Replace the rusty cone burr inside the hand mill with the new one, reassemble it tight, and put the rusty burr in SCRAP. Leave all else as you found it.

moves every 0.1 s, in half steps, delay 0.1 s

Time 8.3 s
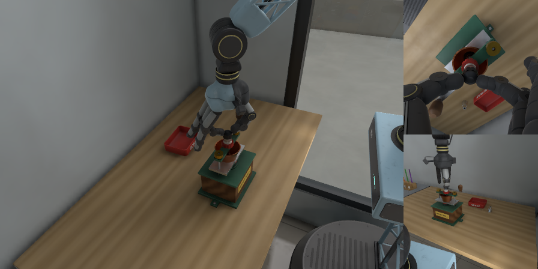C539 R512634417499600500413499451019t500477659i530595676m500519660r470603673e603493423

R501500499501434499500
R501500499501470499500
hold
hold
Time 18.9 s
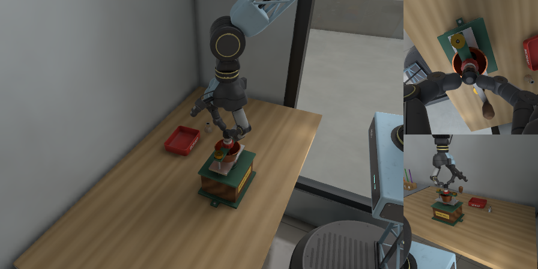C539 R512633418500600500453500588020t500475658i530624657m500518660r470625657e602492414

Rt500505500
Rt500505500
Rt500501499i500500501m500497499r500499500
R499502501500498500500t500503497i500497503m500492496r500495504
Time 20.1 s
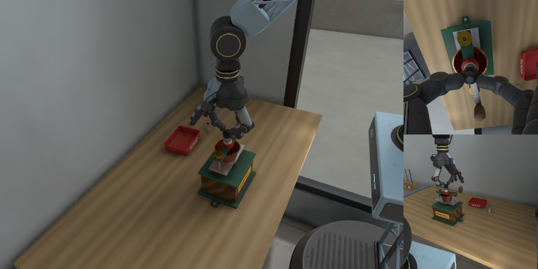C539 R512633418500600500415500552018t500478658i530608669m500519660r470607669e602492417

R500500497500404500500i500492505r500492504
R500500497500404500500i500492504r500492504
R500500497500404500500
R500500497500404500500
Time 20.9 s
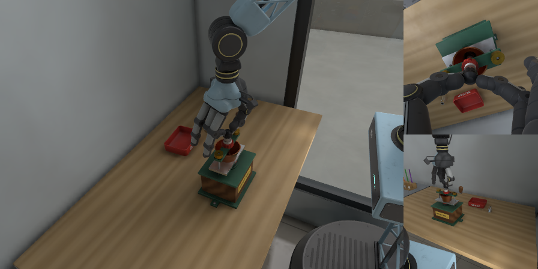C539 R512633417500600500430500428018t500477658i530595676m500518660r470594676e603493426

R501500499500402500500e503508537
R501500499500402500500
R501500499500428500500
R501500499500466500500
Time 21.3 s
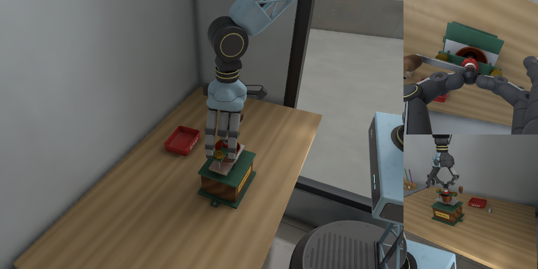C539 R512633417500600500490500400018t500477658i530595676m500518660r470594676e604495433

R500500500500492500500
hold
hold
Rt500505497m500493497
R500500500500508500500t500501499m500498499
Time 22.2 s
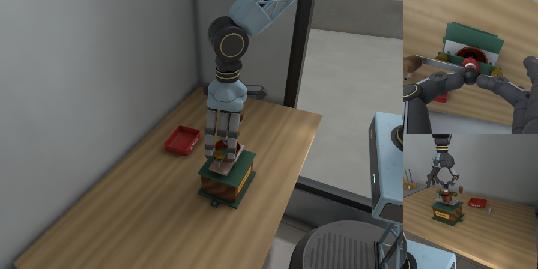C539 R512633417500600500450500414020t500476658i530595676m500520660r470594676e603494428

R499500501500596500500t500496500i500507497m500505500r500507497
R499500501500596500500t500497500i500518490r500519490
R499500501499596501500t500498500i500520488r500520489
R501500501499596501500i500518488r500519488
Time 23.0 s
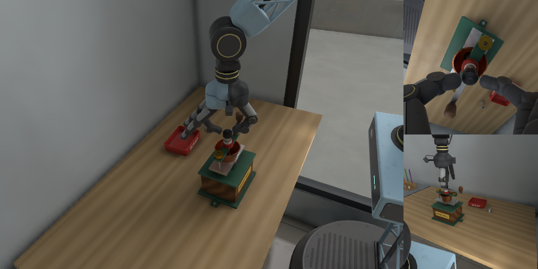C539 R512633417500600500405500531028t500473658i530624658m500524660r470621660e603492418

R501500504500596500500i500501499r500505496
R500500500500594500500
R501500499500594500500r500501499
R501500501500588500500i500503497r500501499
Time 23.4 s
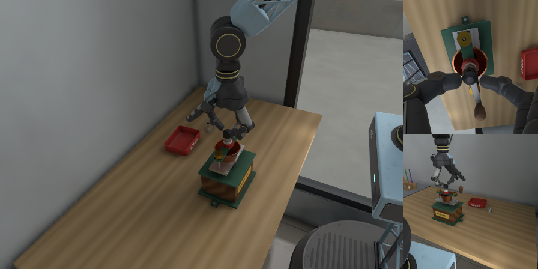C539 R512633418500600500438500578027t500474658i530622660m500524660r470624658e602492415

R501500501500560500500
hold
R500500500500504500500
hold
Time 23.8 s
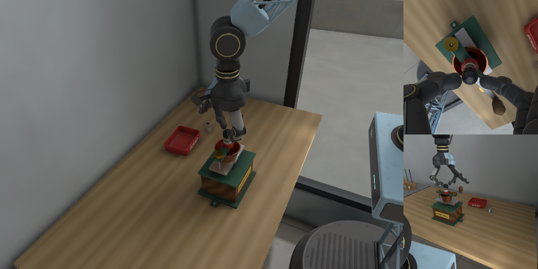C539 R512633418500600500461500592027t500474658i530622660m500524660r470623658e602492414

Ri500504496
Rt500503500i500503497m500497500
R500500500500498500500t500505500m500495500
Rm500495500
R500500500500498500500t500504500m500495500
R500500500500498500500t500499500m500495500
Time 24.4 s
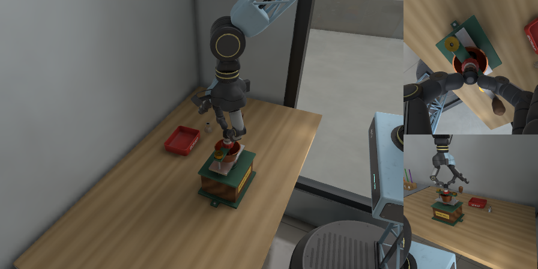C539 R512633418500600500460500591019t500477659i530621660m500520660r470623658e602492414

Rt500500499m500498499r500501499
R500500500500498500500t500503497i500501499m500494496r500499501
Rt500503498i500499501m500496497r500497503
R500500500500482500500t500504498i500498502m500494497r500496503
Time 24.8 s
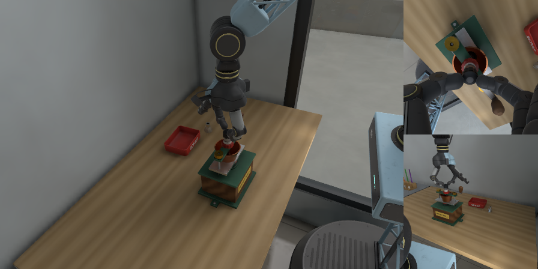C539 R512633418500600500458500591019t500477658i530620661m500519660r470622660e602492414

R499500499500448500500i500497502m500493497r500495504
R499500499500418500500t500505498i500496503m500492497r500495504
R499500499500406500500i500496503r500493505
R499500499500404500500t500506497i500493505m500491496r500493505
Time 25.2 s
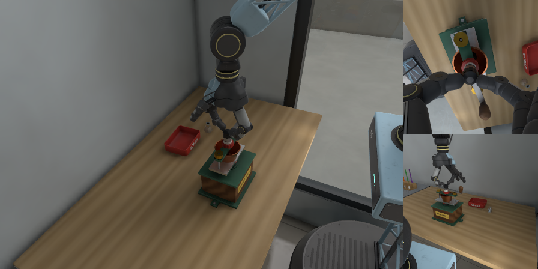C539 R512633418500600500421500562018t500477658i530616665m500519660r470615665e602492416

R500500497500404500500i500493505m500490496r500494504
R501500499500404500500t500507497i500493505m500489495r500493505e503504525
R501500499500404500500i500494504r500493505
R501500499500404500500
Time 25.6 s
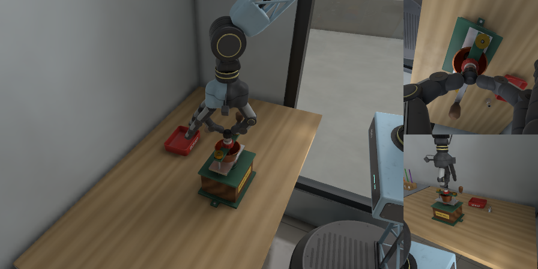C539 R512633417500600500400500499018t500477658i530608670m500519660r470607671e603493420

R500500497500404500500
R500500497500404500500t500507496i500497501r500500499
R501500499500404500500
R501500499500404500500i500496502r500500499
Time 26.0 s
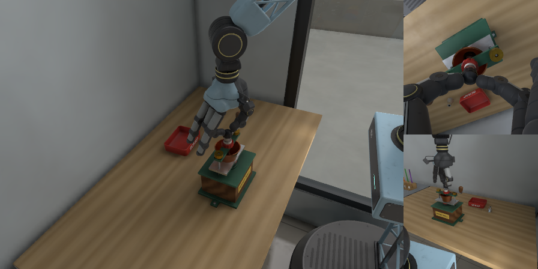C539 R512633417500600500422500437018t500477658i530603672m500518660r470604672e603493425

R501500499500404500500i500494503r500495503
R501500499500402500500i500494503r500492504e500508537
R501500499500402500500
R500498500500422500500i500497501
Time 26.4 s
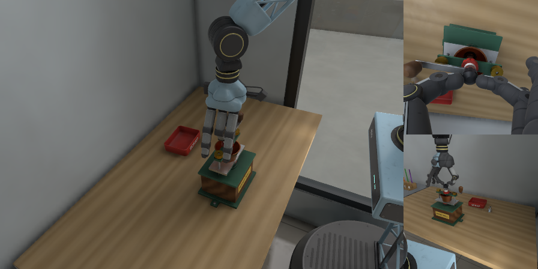C539 R512633417500600500480500402018t500477658i530598675m500518660r470598675e604495431

R500496500500458500500i500497501r500497501
R500496500
hold
hold
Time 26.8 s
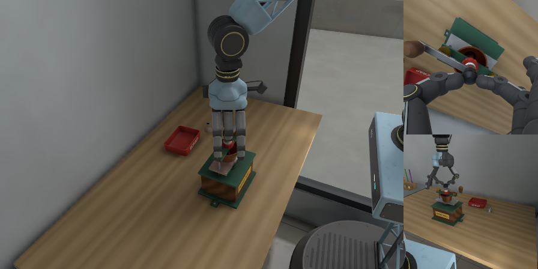C539 R512632417500600500498500400018t500477658i530595676m500518660r470595676e604495433

R500498500
R500496500t500506497m500491496
R500490500m500492496
R500486500t500505497
R500478500m500493496
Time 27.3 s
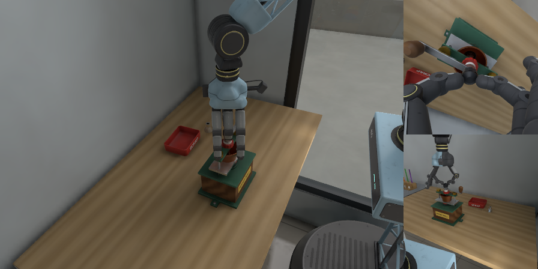C539 R512631417500600500498500400018t500477658i530595676m500518660r470595676e605494432

R500474500m500493497
R494472497500506500500
R486478497500516500500
R472496495500526500500t500504498m500494497
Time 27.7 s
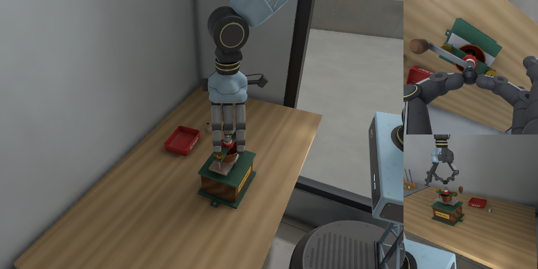C539 R511626416500600500495500400018t500477658i530595676m500518660r470595676e607493430

R463516492500534500500
R459530488500538500500
R457532489501540501500
R459532488501540501500
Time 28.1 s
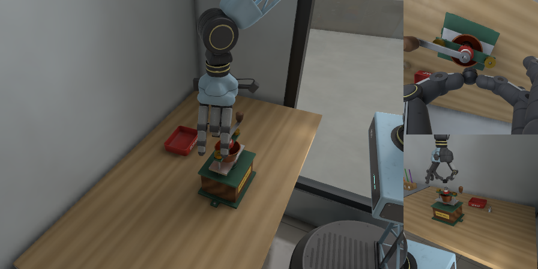C539 R504629415500600500472500404018t500477658i530595676m500518660r470595676e598497431

R457532489500540503500
R457532489499538501500
R459532491499538501500
R459532491500538503500
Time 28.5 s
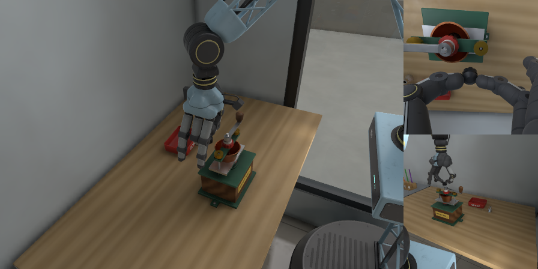C539 R495636413500600500447500415018t500477658i530595676m500518660r470595676e587501431

R457532489500540503500
R459530488500540503500
R457532489500538503500
R459532491500538503500
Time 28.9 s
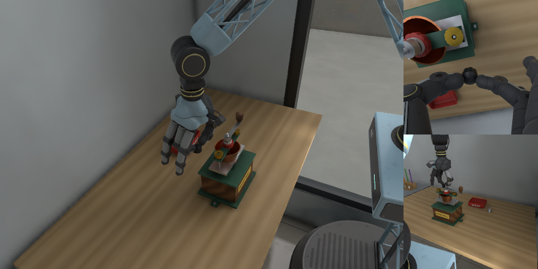C539 R487642411499600500425499434018t500477658i530595676m500518660r470595676e578506429

R459530491499540501500
R457530489499540501500
R459532488500538503500
R459532488500538503500
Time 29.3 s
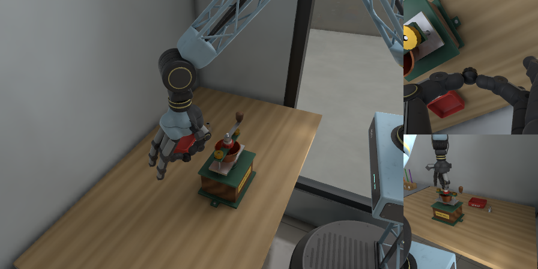C539 R478649409498600500410499457018t500477658i530595676m500518660r470595676e569511426

R459532491500538503500e460528486
R457530492499540501500
R457532489499540501500
R459532488500538503500
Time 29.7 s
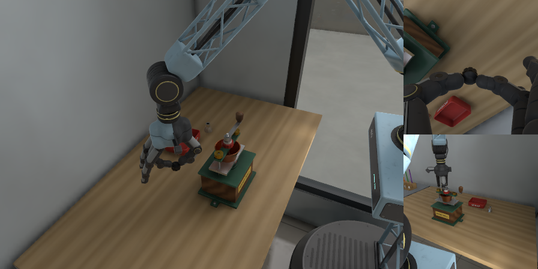C539 R470655407498600500401498483018t500477658i530595676m500518660r470595676e561517423

R459534488500538503500
R460540489499538501500
R457548492499540501500
R459568491500538503500
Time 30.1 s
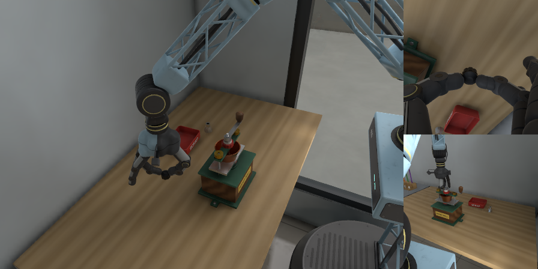C539 R460664404497600501401497514018t500477658i530595676m500518660r470595676e552524418

R463582489500534503500
R474590492500524503500
R486582497500512503500
R496560499499504501500
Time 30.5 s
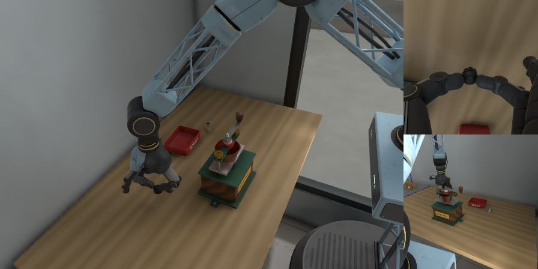C539 R455679403497600501405497531018t500477658i530595676m500518660r470595676e542535414

R499536501
hold
R501504499
hold
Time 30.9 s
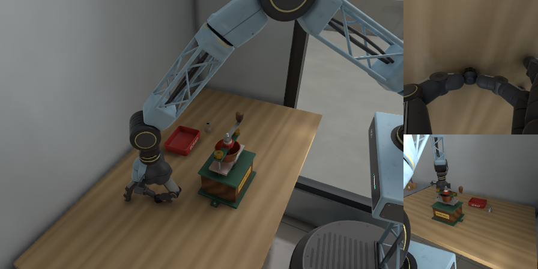C539 R454686403497600501405497532018t500477658i530595676m500519660r470595676e541538414

hold
Rt500503499m500495498
Rt500501499m500498499
Rt500499500m500501500
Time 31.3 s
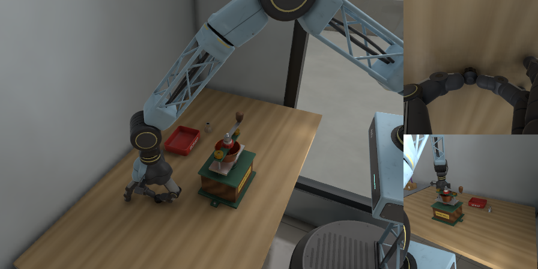C539 R454686403496600501405496532018t500477658i530595676m500519661r470595676e541538414

hold
Rt500498500m500501500
Rm500502500
Rt500495500m500504500
R501496501t500493500i500509496m500507500r500509496
R501474501t500495500i500513493r500513493
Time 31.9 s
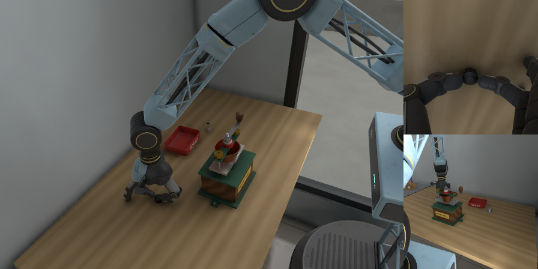C539 R454686403496600501405496532027t500473658i530597675m500523660r470597675e541538414

R504446504500504500500i500524485r500522487
R518420510500514500500i500518488r500519488e541448504
R536412518500524500500i500514490r500515489e554436505
R548424525499532499500i500508494r500507493e557436502
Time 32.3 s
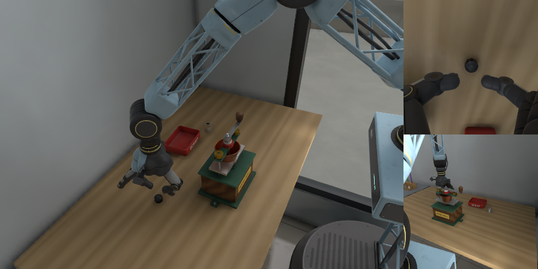C539 R458672404496600501408496540033t500470657i530619662m500527660r470620662e548528414

R554440530499538499500r500505496e554442499
R557454530497540497500i500502498r500505496e549448498
R557456530499540499500i500501499e551452497
R557456530499540499500i500502498r500503497e549454495
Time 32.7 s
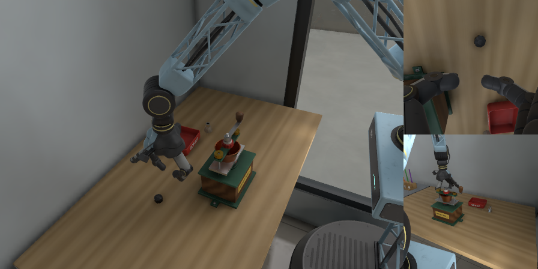C539 R469661410496600501423497563033t500470657i530622659m500527660r470624658e559517414

R555458529499540499500i500504497
R556456532499540499500
R557458530497540497500i500502498
R557456530497540497500
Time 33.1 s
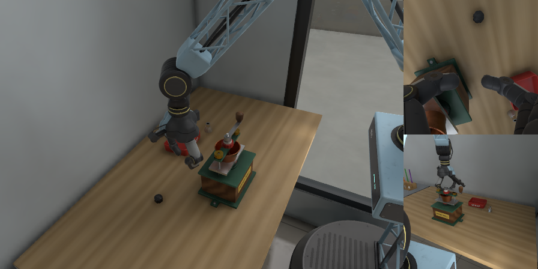C539 R480653416497600501443498582033t500470657i530625657m500527660r470625657e570508413

R557458530500540497500
R557456530500540497500
R555456529500538497500
R557456530499538499500
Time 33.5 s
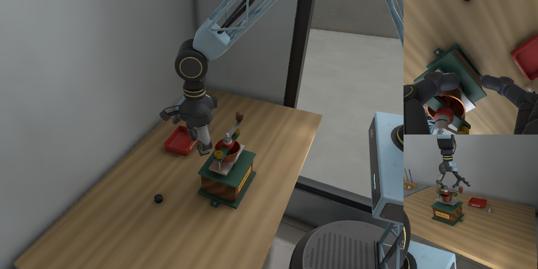C539 R492644422498600501469499595033t500470657i530625657m500527660r470625657e581501411

R557458530499538499500
R557458530499540499500
R555458529500540497500
R557456530500540497500
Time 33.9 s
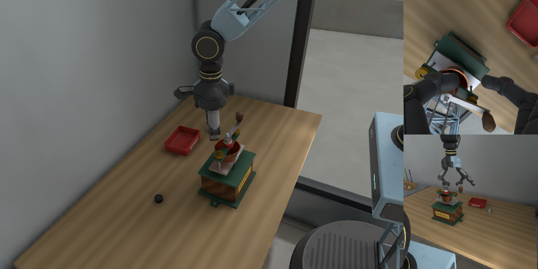C539 R503636428498600500496500600033t500470657i530625657m500527660r470625657e593495410

R555456529500540497500
R557456530499540499500
R557458530500538497500
R557458530500538497500
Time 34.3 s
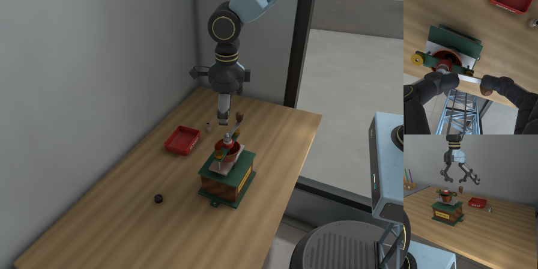C539 R516626435499600500527500596033t500470657i530625657m500527660r470625657e606490408

R553462529500538497500
R541482521499530499500
R527504515499520499500
R513512507
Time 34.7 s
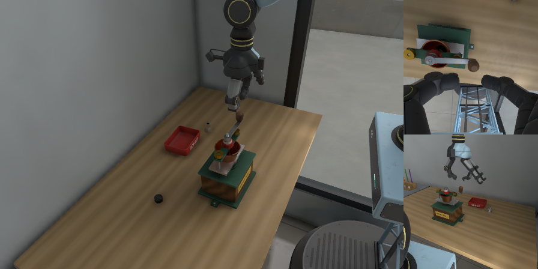C539 R524623439499600499544501590033t500470657i530625657m500527660r470625657e614488407

R503506503501502499500
R500500500
hold
hold
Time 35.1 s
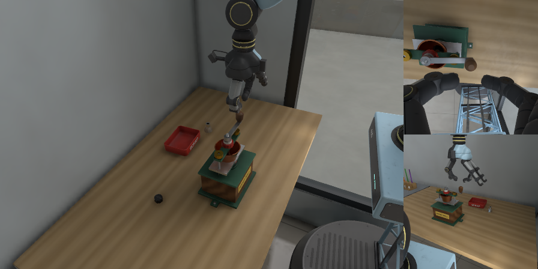C539 R524623439500600500545500589033t500470657i530625657m500527660r470625657e613488407

R497508503496496501500
R493516504494492503500
R492528506494490503500
R493532504496490501500
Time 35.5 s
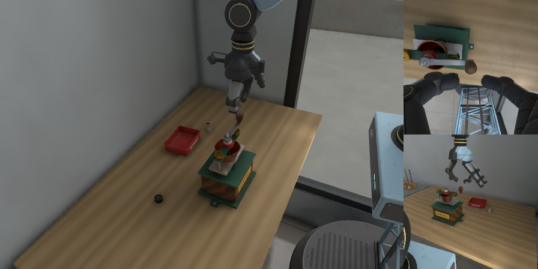C539 R523626440499600497541503591033t500470657i530625657m500527660r470625657e611488408

R497536503
R499538501499498501500
R501536499
R500528500
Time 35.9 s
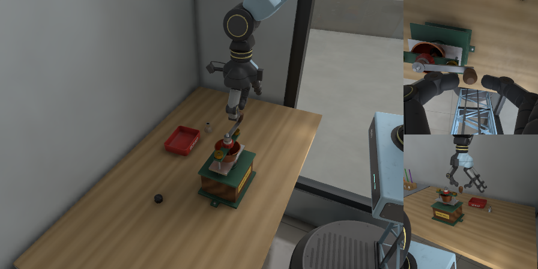C539 R522634440498600496539505592033t500470657i530625657m500527660r470625657e606490410

R500514500
hold
hold
hold
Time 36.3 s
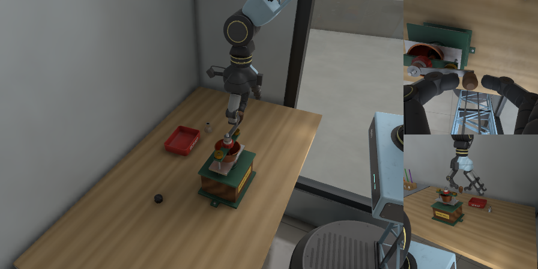C539 R522636440498600496539505592033t500470657i530625657m500527660r470625657e604490410

hold
R504506499496500501500
R507510499493500504500
R506508500493502504500
R501502501
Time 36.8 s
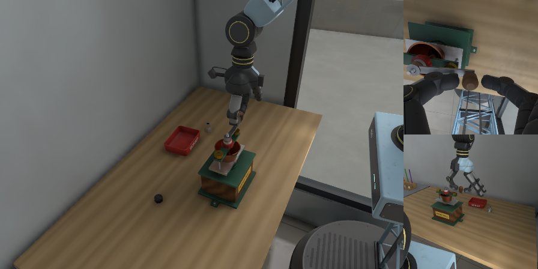C539 R523637440496600492539509592033t500470657i530625657m500527660r470625657e605490412

hold
hold
R500500500500498500500t500504500m500496499
Rt500505500m500494499
R499500501m500495500
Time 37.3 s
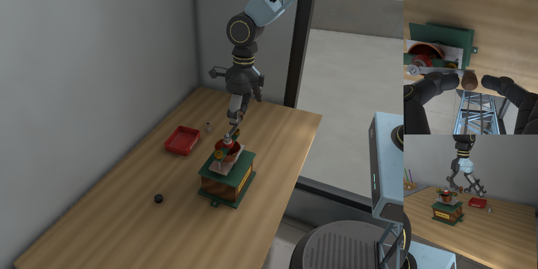C539 R523637439496600492539509592030t500472657i530625657m500525660r470625657e605490412

Rt500504500m500495500
Rt500498500m500495500
Rm500495500
Rt500500499m500499499
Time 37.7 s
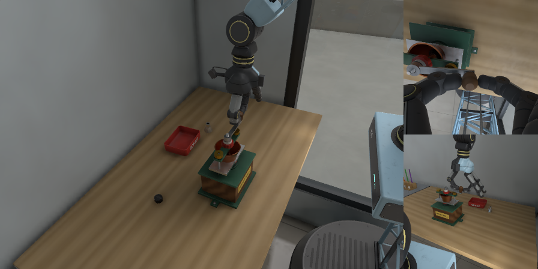C539 R523637440496600492538509592023t500473658i530625657m500519660r470625657e605491412

Rt500503499i500496503m500497498r500496503
Rt500505499i500493506m500495497r500493506
Rt500504499i500493506r500493506
Rt500504499i500492506m500494498r500492506
